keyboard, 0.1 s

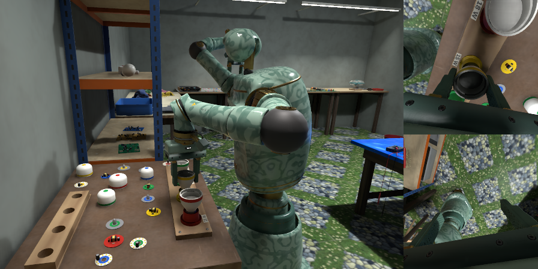R 202 75 1553, 0 100 -1, 65 1 76, 110. L -43 332 685, 0 100 0, -92 0 -38, 54. Base. Camera 411, 0 27 96, 100 -2 0

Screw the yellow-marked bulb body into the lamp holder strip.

L> x6
